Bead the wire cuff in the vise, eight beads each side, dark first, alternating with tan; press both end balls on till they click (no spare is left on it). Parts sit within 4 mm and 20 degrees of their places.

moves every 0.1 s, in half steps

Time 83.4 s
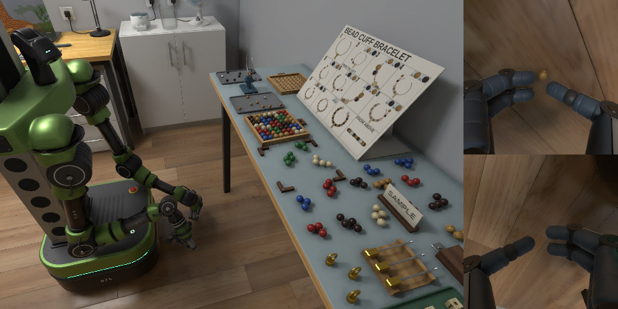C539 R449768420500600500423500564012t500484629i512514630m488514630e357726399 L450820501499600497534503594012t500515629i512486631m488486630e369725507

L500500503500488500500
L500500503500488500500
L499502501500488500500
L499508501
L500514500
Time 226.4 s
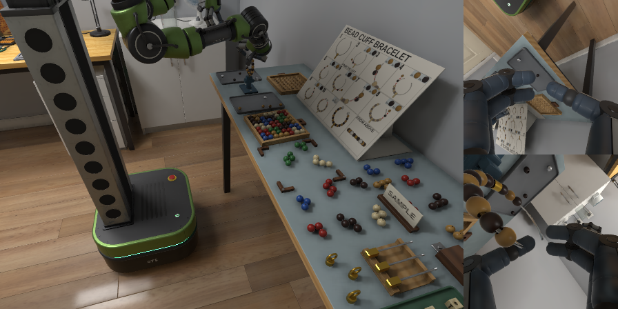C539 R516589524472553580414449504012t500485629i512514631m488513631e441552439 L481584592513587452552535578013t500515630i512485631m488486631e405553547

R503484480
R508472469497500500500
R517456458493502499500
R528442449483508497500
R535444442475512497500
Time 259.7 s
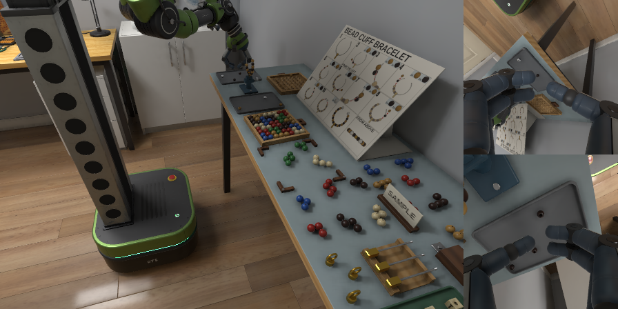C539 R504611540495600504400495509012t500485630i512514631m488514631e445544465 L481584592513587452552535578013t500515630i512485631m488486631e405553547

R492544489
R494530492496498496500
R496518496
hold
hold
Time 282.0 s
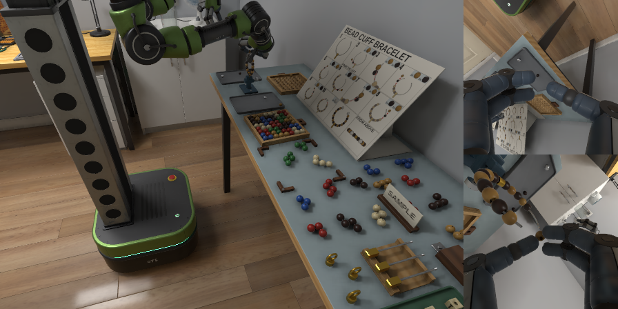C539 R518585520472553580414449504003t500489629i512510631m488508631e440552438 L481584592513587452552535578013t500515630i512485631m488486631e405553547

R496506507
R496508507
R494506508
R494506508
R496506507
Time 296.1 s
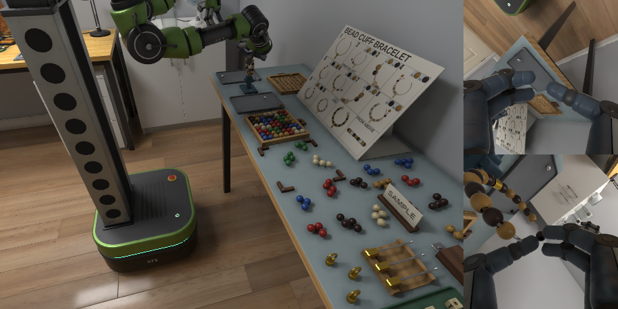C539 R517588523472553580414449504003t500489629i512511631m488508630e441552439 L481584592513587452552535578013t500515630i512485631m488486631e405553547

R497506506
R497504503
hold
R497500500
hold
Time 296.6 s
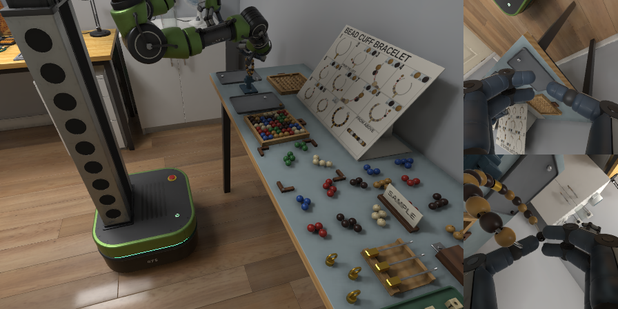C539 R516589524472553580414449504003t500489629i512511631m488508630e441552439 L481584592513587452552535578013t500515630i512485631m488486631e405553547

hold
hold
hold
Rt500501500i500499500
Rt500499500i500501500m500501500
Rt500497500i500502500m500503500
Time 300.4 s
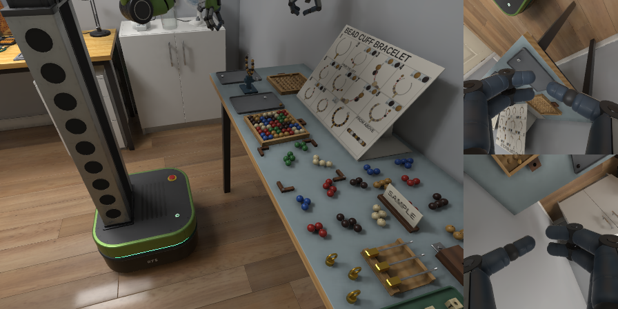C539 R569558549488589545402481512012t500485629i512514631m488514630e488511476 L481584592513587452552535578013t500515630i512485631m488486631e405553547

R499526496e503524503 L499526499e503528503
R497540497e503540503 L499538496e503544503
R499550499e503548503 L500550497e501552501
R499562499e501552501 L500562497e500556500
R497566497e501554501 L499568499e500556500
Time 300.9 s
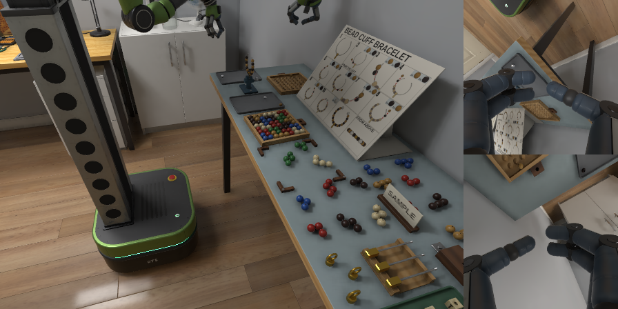C539 R569567549488589545402481512012t500485629i512514631m488514630e488519476 L481594592513587452552535578013t500515630i512485631m488486631e405561547

R497562497e501552501 L497562497e500556500
R497556497e501552501 L497556497e501556501
R499554496e501552501 L497554497e501556501
R499554496e501552501 L499556499e501556501
R499552496e501552501 L499554499e503556503
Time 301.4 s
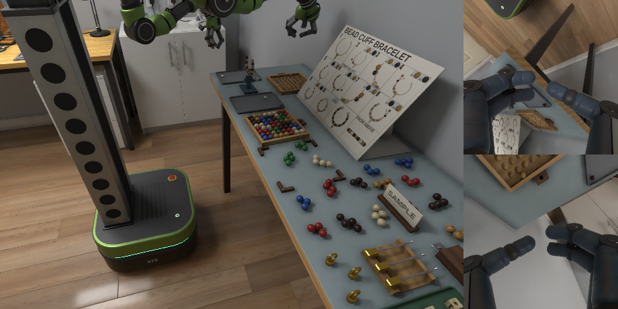C539 R569580549488589545402481512012t500485629i512514631m488514630e488531475 L481606592513587452552535578013t500515630i512485631m488486631e405572546

R497554497e501552501 L500554497e503556503
R497556497e501552501 L500554497e503556503
R497554497e503552503 L500552497e503556503
R499554499e503552503 L499554499e503556503
R499552499e503552503 L499554499e503556503
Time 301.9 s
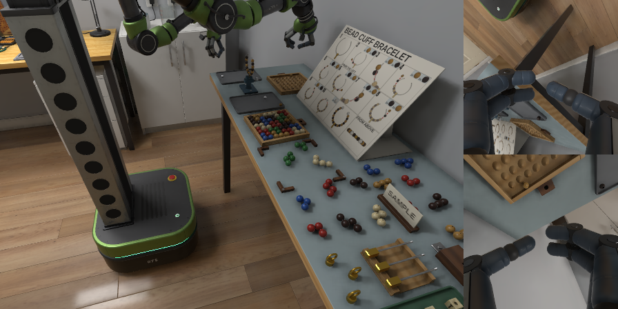C539 R569591549488589545402481512012t500485629i512514631m488514630e488542475 L481618592513587452552535578013t500515630i512485631m488486631e405583546

R499552499e503552503 L499554499e501556501
R497554497e501552501 L499554499e501556501
R499552496e501552501 L499552499e501556501
R499556496e501552501 L499554499e501556501
R499554496e501552501 L499554499e501556501
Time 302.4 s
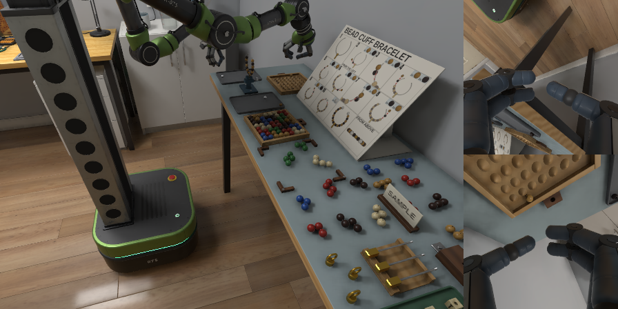C539 R569602549488589545402481512012t500485629i512514631m488514630e488554475 L481629592513587452552535578013t500515630i512485631m488486631e405595546

R499554499e501552501 L499554499e501556501
R499550499e503552503 L500550497e503556503
R499542499e503552503 L499542496e504556504
R497532497e503542503 L500532497e504546504
L499518499
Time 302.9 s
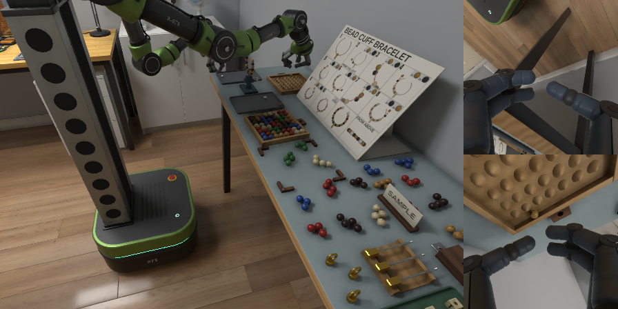C539 R569612549488589545402481512012t500485629i512514631m488514630e488565476 L481638592513587452552535578013t500515630i512485631m488486631e405606547

hold
hold
hold
R500502497499500499500
R500506497
R500508497494500497500
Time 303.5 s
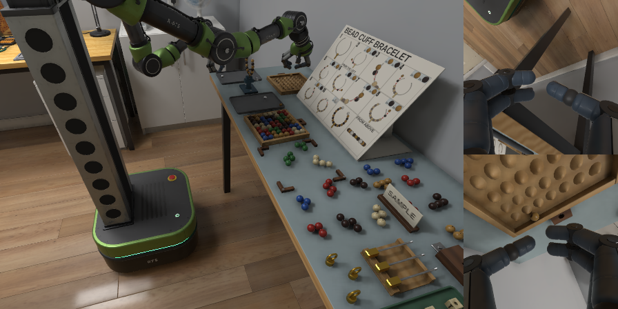C539 R569613549489589544402482512012t500485629i512514631m488514630e488566476 L481639592513587452552535578013t500515630i512485631m488486631e405607547

R497512497493500499500
R497514497492500497500
R497516497492500497500
R499518496492500497500
R499518499
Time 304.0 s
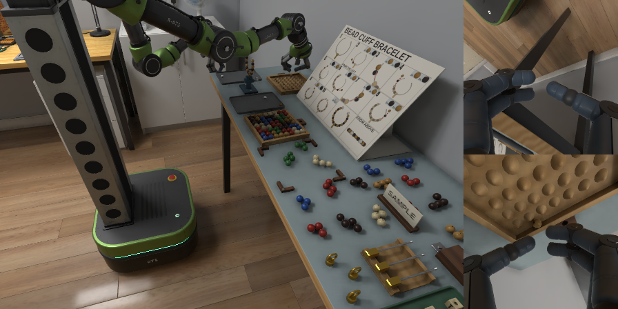C539 R569616548490591539402484513012t500485629i512514631m488514630e487565477 L481639592513587452552535578013t500515630i512485631m488486631e405607547

R499516499
R497514500499502499500
R496510499
R496508499
hold
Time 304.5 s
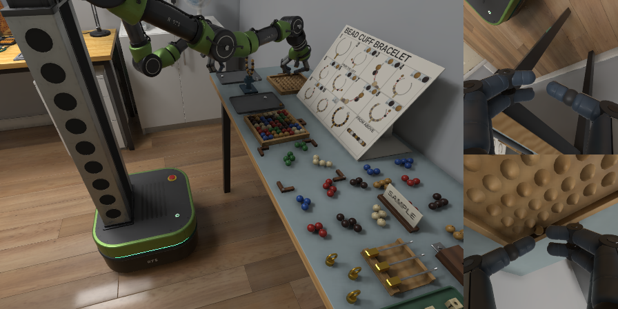C539 R569619549491592538402485514012t500485629i512514631m488514630e487565478 L481639592513587452552535578013t500515630i512485631m488486631e405607547

hold
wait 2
R500500497
R499502499
R499504499
R499506499
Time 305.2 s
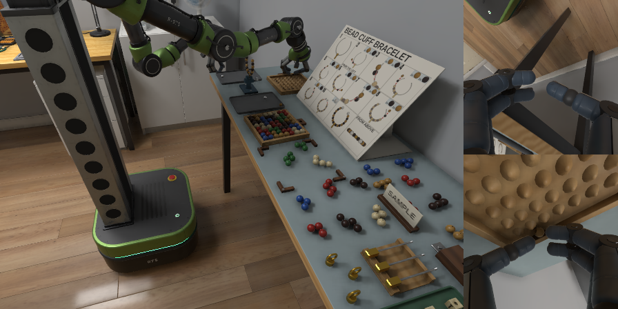C539 R569620549491592538402485514012t500485629i512514631m488514630e487565478 L481639592513587452552535578013t500515630i512485631m488486631e405607547

R499506499
R499504499
R499502499
hold
hold
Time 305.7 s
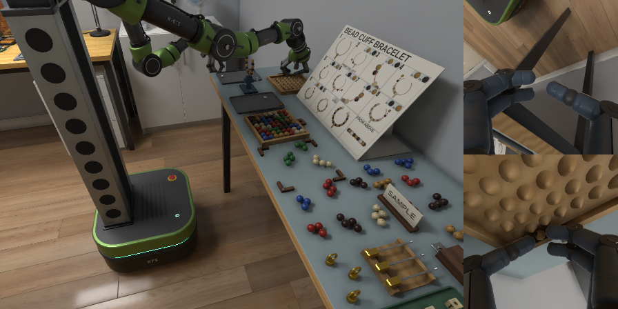C539 R569621549491592538402485514012t500485629i512514631m488514630e488564478 L481639592513587452552535578013t500515630i512485631m488486631e405607547

hold
R497500497
R497502497
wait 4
Rt500503500i500496500m500496500
Rt500504500i500495500
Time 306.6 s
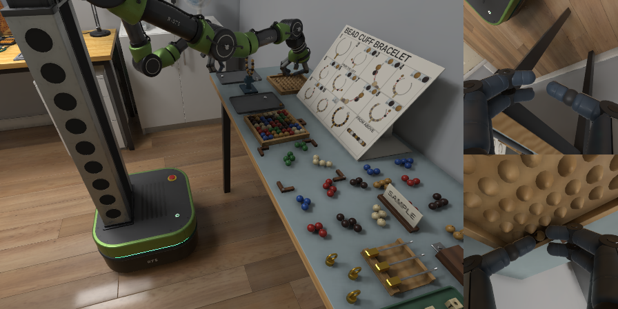C539 R569621549491592538402485514011t500486629i512514631m488514630e487564478 L481639592513587452552535578013t500515630i512485631m488486631e405607547

Rt500504500i500495500m500496500
Rt500504501i500495500m500496501
Rt500499501i500499500m500496501
Rt500499500i500500499m500496500
R499500499m500495500
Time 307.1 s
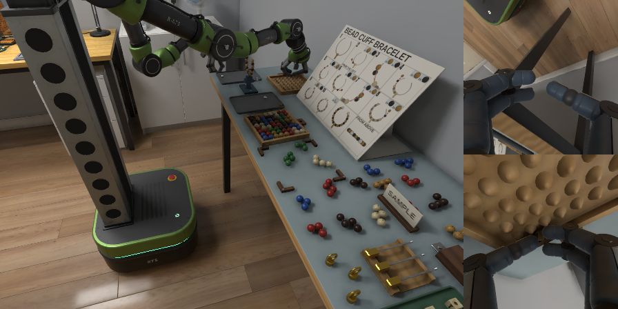C539 R569621549491592538402485514004t500488630i512511632m488508630e487564478 L481639592513587452552535578013t500515630i512485631m488486631e405607547

Rt500502499i500498499m500501500
Ri500497499
hold
hold
hold
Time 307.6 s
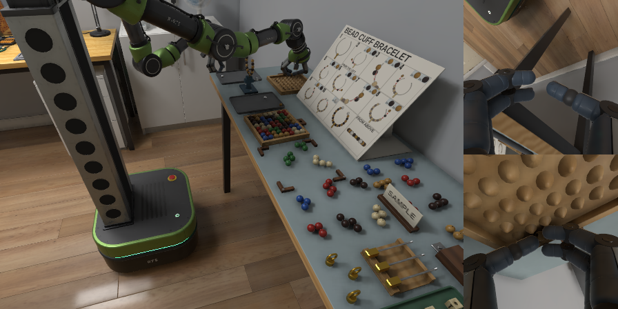C539 R569621549491592538402485514003t500489629i512511631m488508630e487564478 L481639592513587452552535578013t500515630i512485631m488486631e405607547

R497498497
R497496497
R497494497
R499492496
R499488496
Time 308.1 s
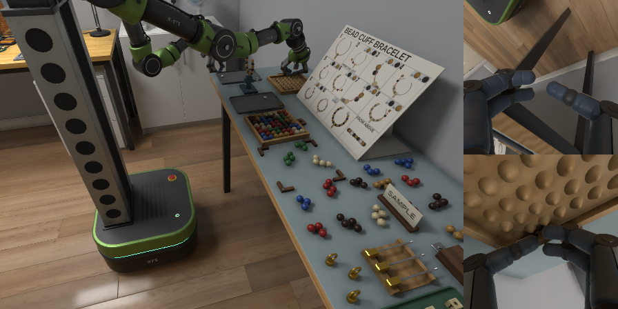C539 R569621549491592538402485514003t500489629i512510631m488509630e487564478 L481639592513587452552535578013t500515630i512485631m488486631e405607547

R499486496
R499484496
R499484496
R499486496
R499488496
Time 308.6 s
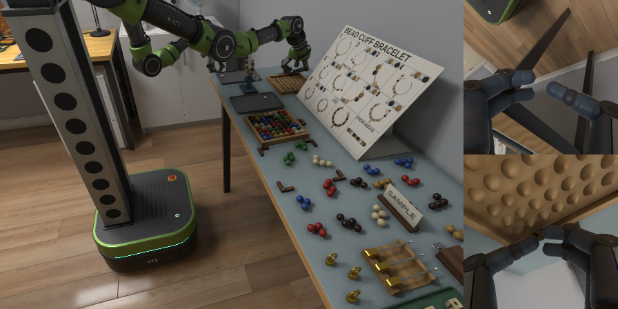C539 R569618549491592538402485514003t500489629i512510631m488509630e487565478 L481639592513587452552535578013t500515630i512485631m488486631e405607547

R500490497
hold
hold
R497498497
hold
hold
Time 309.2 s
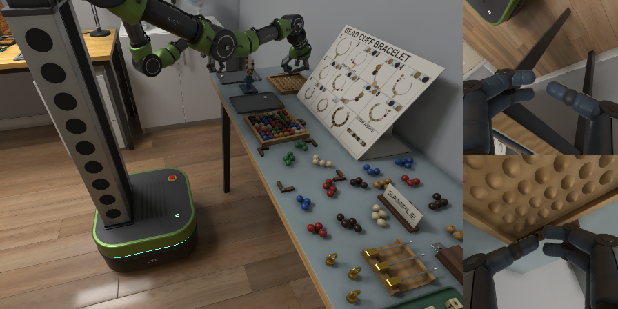C539 R569617549491592538402485514003t500489629i512510631m488509630e487565478 L481639592513587452552535578013t500515630i512485631m488486631e405607547

R494496497
R490492499499500501500
R479490501496502501500
R469488503493506501500
R455488506490510501500
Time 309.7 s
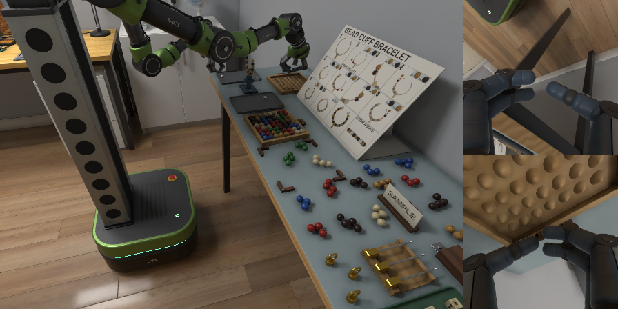C539 R566617549491593536402484515003t500489629i512510631m488509630e486566478 L481639592513587452552535578013t500515630i512485631m488486631e405607547

R446488508487514501500
R435490511483516503500
R426492514480520503500
R419492516480522503500
R417494516483522503500
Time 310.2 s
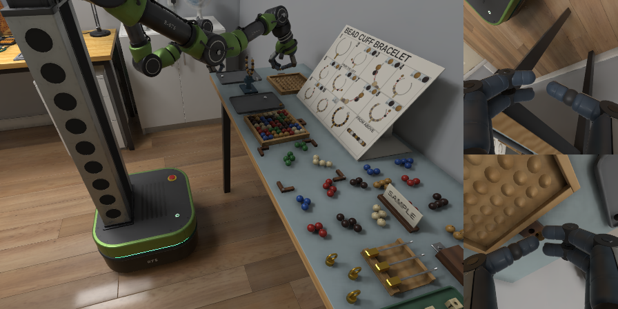C539 R554615551493596527405486528003t500489629i512510631m488509630e479570482 L481639592513587452552535578013t500515630i512485631m488486631e405607547

R415494514484520501500
R415494514484518501500
R412498511484514501500
R412498508486508500500
R412500506487502499500
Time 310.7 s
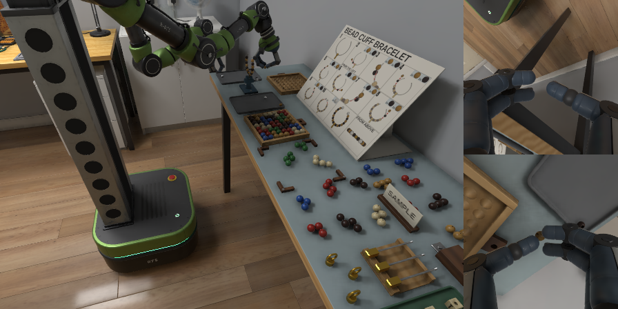C539 R537614554496598517409489541003t500489629i512510631m488509630e469575486 L481639592513587452552535578013t500515630i512485631m488486631e405607547

R412502500487496499500
R412502497489492497500
R414506493489486497500
R418510489492482497500
R424514486494480497500
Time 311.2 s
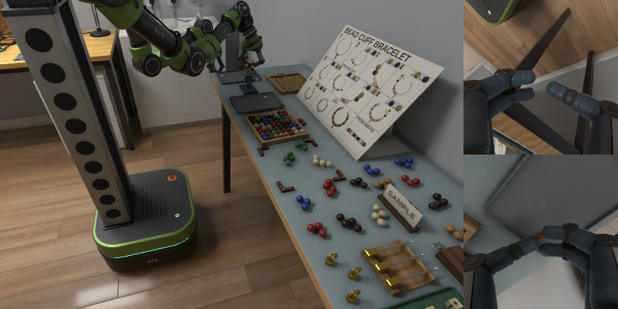C539 R520615554497600509407494536003t500489629i512510631m488509630e459582485 L481639592513587452552535578013t500515630i512485631m488486631e405607547

R434518484496482499500
R443520483496484499500
R456522487496488499500
R467520490499490499500
R479516493
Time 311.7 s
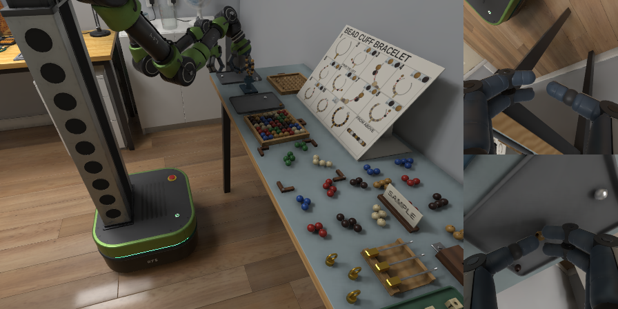C539 R509619551498600506404496526003t500489629i512510631m488509630e452589480 L481639592513587452552535578013t500515630i512485631m488486631e405607547

R486512494
hold
hold
R499500499
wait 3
R500502497
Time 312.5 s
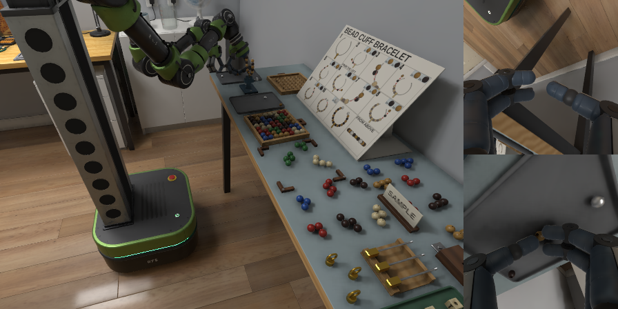C539 R507621551498600506403496525003t500489629i512510631m488509630e451590479 L481639592513587452552535578013t500515630i512485631m488486631e405607547

R500504497
R500506497
hold
R497504497
R497502497
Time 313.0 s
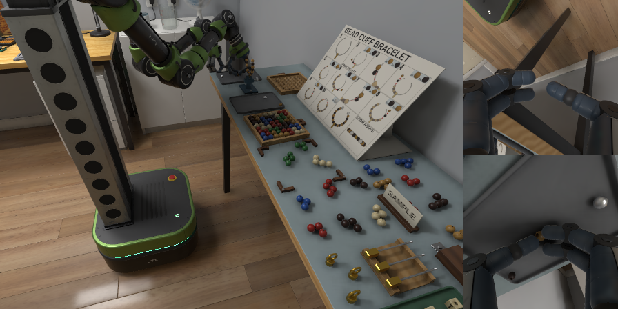C539 R507622551498600507403496525003t500489629i512510631m488509630e451590479 L481639592513587452552535578013t500515630i512485631m488486631e405607547

hold
hold
Ri500498499
Ri500499500
Rt500499500i500501500m500501500
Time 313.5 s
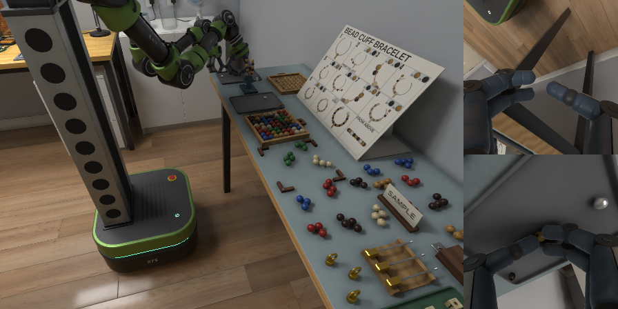C539 R507622551498600507403496525003t500490629i512510631m488509630e451590479 L481639592513587452552535578013t500515630i512485631m488486631e405607547

Rt500497500i500502500m500503500
Rt500496500i500504500m500504500
Rt500496500i500504500m500504500
hold
hold
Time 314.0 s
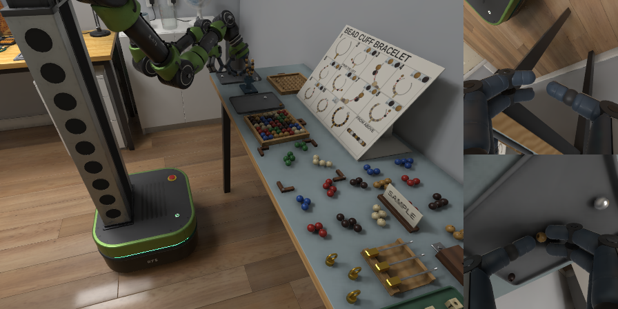C539 R507623551498600506403496525012t500485629i512514631m488514630e451590479 L481639592513587452552535578013t500515630i512485631m488486631e405607547

R500498497i500500499m500501500
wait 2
R499492499
R499486499
R499478499
R499476499
R499476499
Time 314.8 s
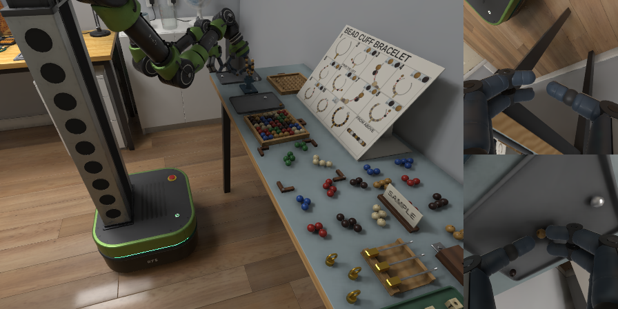C539 R507620551498600506403496525012t500485629i512514630m488514630e451590479 L481639592513587452552535578013t500515630i512485631m488486631e405607547

R499480499
hold
hold
hold
hold
R501498499497500497500
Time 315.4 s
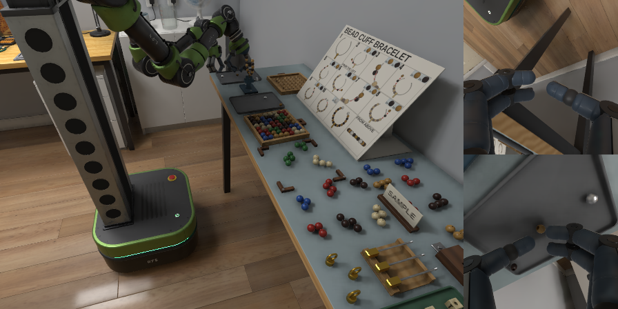C539 R507618551498600506403496525012t500485629i512514630m488514630e451589480 L481639592513587452552535578013t500515630i512485631m488486631e405607547

R504500499496500496500
R506500500493500490500
R508500500493500487500
R510500501492500486500
R511500500492500486500
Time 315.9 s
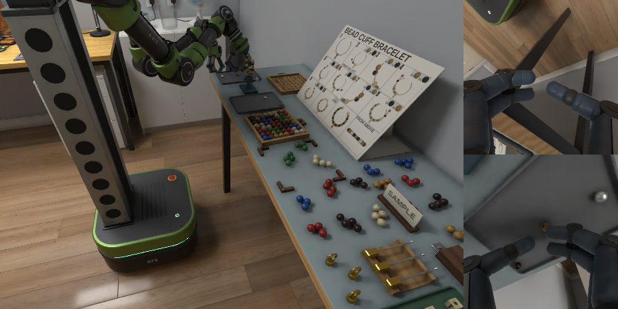C539 R509618551505600502403504525012t500485629i512514630m488514630e451589481 L481639592513587452552535578013t500515630i512485631m488486631e405607547

R508502500492500486500
R508502500493500487500
R507502499494500489500
R507502499497502492500
R504506499497500494500
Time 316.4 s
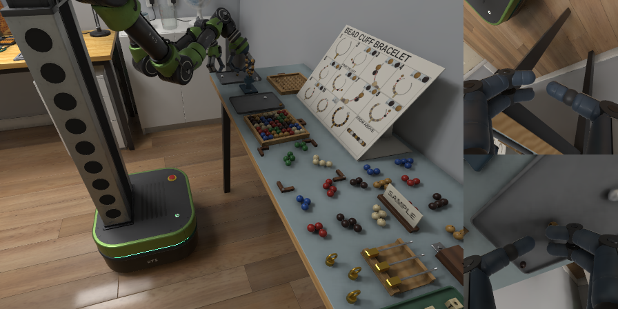C539 R511619551512599497404513525012t500485629i512514630m488514630e450588482 L481639592513587452552535578013t500515630i512485631m488486631e405607547

R501508499
R497508500
R496506501
R496502504
R494500506
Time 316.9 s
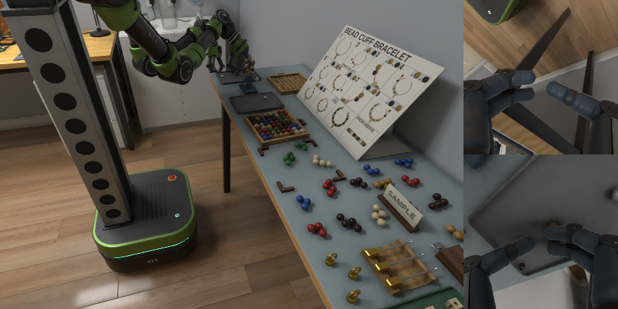C539 R511620552513599496404514524012t500485629i512513630m488514630e450588483 L481639592513587452552535578013t500515630i512485631m488486631e405607547

R494500508i500501501
R494500508
R494500508
R496500507i500502501
R496494504i500502502
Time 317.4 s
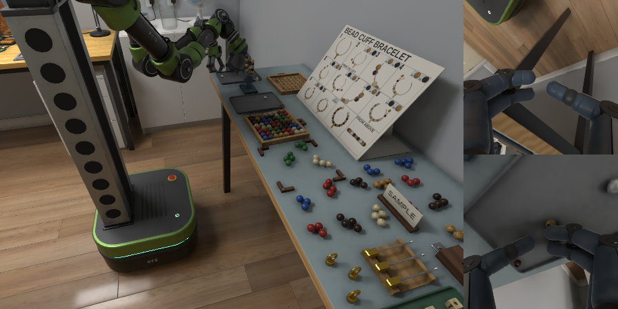C539 R510620554513599496404514524012t500485629i512513630m488514630e449587484 L481639592513587452552535578013t500515630i512485631m488486631e405607547

R497488500i500503502
R494486497501502504500
R492488494503500508500i500501500
R489492494504500513500i500499499
R487494493504500516500
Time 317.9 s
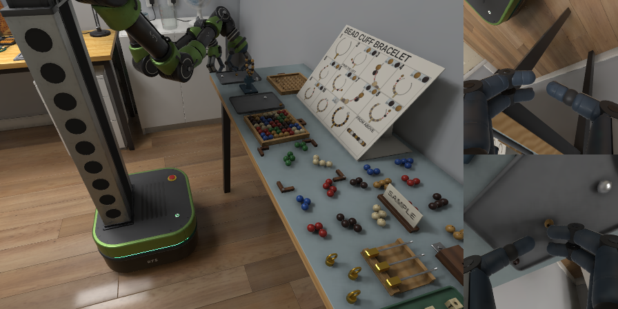C539 R509618554509600498403509525013t500485629i512515631m488514630e450587484 L481639592513587452552535578013t500515630i512485631m488486631e405607547

R487496493504500516500
R487496493506500514500
R490496493503500511500
R492496494503500508500
R494496494501500507500
